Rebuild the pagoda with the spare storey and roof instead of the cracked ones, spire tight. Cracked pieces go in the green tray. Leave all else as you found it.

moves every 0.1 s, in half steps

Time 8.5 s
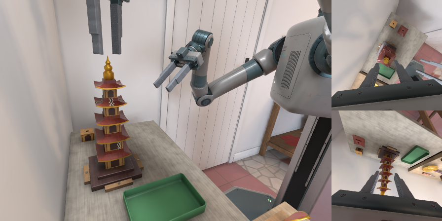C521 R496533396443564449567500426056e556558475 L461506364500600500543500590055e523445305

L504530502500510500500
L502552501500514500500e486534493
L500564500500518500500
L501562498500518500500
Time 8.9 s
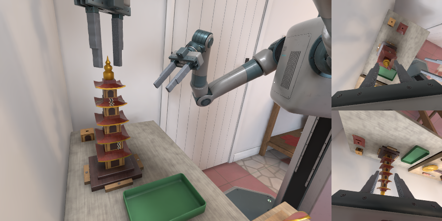C521 R496533396443564449567500426056e556559475 L461515364500600500551500586055e521449304

L502550501500516500500
L504532502
L504514502
L504502502500502500500
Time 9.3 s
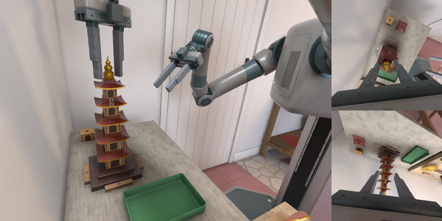C521 R496533396443564449567500426056e556558475 L461521364500600500555500583055e520452303

hold
hold
L504498502500500500460
L504498502500500500460
L504498502499500502460
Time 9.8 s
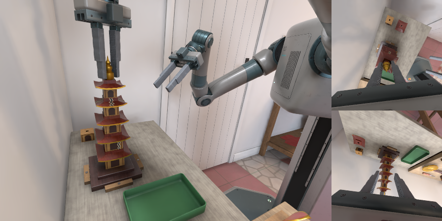C521 R496533396443564449567500426056e556559475 L461521364500600500556500583027e520452303

L504498502500500500490
L504498502500500500490
L504498502500500500490
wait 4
L504498502500454500500
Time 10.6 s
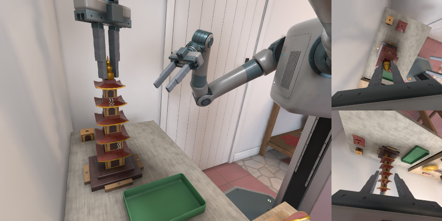C521 R496533396443564449567500426056e556559475 L461521364500600500555500584027e520452303

L504496502500410500500
L504496502500376500500
L504496502499368502500e503482512
L504496502499366502500
